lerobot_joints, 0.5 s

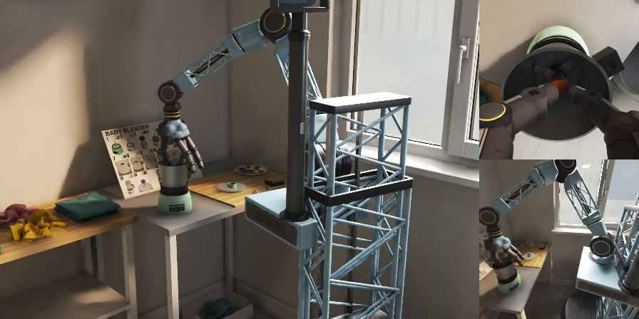R joints 8 30 48 107 -27 55 -165, 599 289 187, 0 0 -100, -80 -60 0, 4, tips 0 -13 176, 30 99 175, 0 15 179, -30 95 175. Torso joints 441. Base. Camera -1301 1128 776, 83 -49 -27, -51 -86 0
{"j1.pos": 8.5, "j2.pos": 29.8, "j3.pos": 47.6, "j4.pos": 107.4, "j5.pos": -27.0, "j6.pos": 54.8, "j7.pos": -165.1, "grip.pos": 3, "thumb_x.pos": 0.0, "thumb_y.pos": -12.9, "thumb_z.pos": 175.9, "index_x.pos": 30.3, "index_y.pos": 99.2, "index_z.pos": 175.1, "middle_x.pos": 0.0, "middle_y.pos": 14.6, "middle_z.pos": 178.9, "ring_x.pos": -30.3, "ring_y.pos": 95.5, "ring_z.pos": 175.2, "t1.pos": 440.6, "forward.pos": 0.0, "left.pos": 0.0, "turn_left.pos": 0.0}

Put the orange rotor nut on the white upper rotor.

{"j1.pos": 8.2, "j2.pos": 30.2, "j3.pos": 47.4, "j4.pos": 107.5, "j5.pos": -27.3, "j6.pos": 54.4, "j7.pos": -164.8, "grip.pos": 0, "thumb_x.pos": 0.0, "thumb_y.pos": -8.7, "thumb_z.pos": 174.3, "index_x.pos": 30.3, "index_y.pos": 106.4, "index_z.pos": 170.0, "middle_x.pos": 0.0, "middle_y.pos": 5.2, "middle_z.pos": 175.0, "ring_x.pos": -30.3, "ring_y.pos": 105.7, "ring_z.pos": 170.2, "t1.pos": 440.5, "forward.pos": 0.0, "left.pos": 0.0, "turn_left.pos": 0.0}
